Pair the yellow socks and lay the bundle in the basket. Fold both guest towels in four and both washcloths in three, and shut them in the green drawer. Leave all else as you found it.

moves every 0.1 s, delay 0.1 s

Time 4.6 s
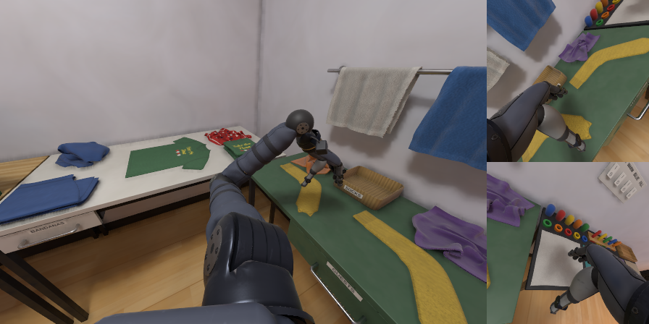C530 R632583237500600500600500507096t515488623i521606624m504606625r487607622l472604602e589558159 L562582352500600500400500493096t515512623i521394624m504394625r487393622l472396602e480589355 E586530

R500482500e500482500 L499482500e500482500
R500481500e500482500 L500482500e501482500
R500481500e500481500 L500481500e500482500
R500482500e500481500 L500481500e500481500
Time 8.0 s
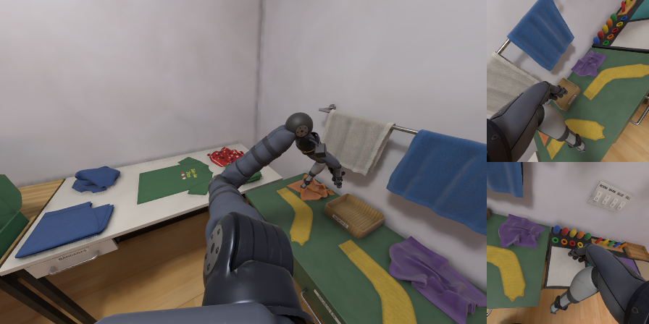C530 R624589246484596524598514510096t515488623i521606624m504606625r487607622l472604602e588564156 L562584352500600500400500493096t515512623i521394624m504394625r487393622l472396602e479589354 E586530

R473495523528503522500e495523486
R471488521531504526500e494525486
R472480518534506529500e492528485
R474471513535507533500e490529484
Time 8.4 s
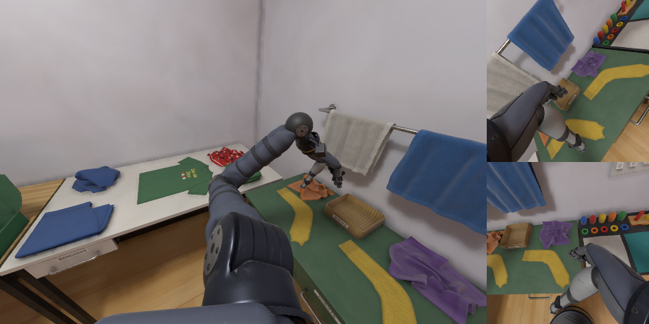C530 R610584258455561566588544519096t515488623i521606624m504606625r487607622l472604602e585577149 L562584352500600500400500493096t515512623i521394624m504394625r487393622l472396602e479589354 E586530

R479462505536508538500e487531482
R487455496537509542500e485531481
R497451486538510545500e482531480
R508450473538511548500e479531479
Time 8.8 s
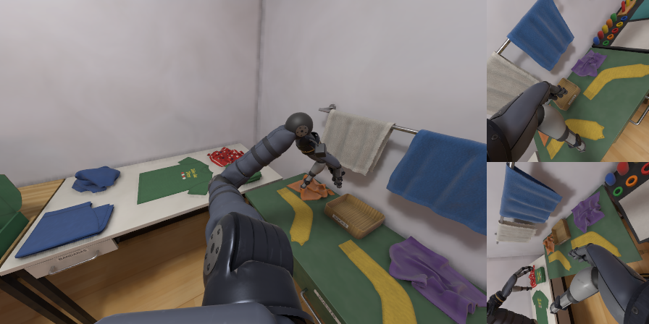C530 R602567261449497586561569539096t515488623i521606624m504606625r487607622l472604602e581586143 L562584352500600500400500493096t515512623i521394624m504394625r487393622l472396602e479589354 E586530

R519453460538510552500e476531479
R530461449538509554500e474530479
R538472440538508555500e471528479
R543487432538507556500e469526479
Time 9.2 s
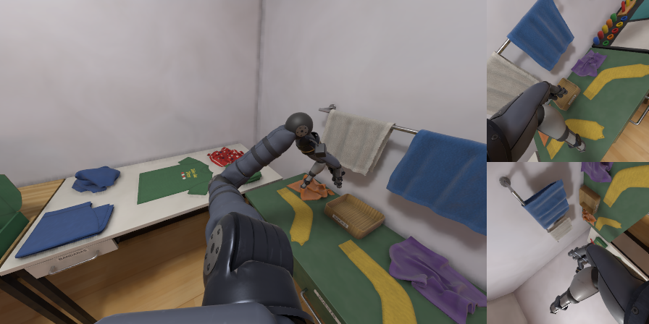C530 R612544244495426567514566574096t515488623i521606624m504606625r487607622l472604602e571599133 L562584352500600500400500493096t515512623i521394624m504394625r487393622l472396602e480589354 E586530

R545503427538506557500e467524479
R543520425539506557500
R537535426539506556500
R529549431538506554500e464515480
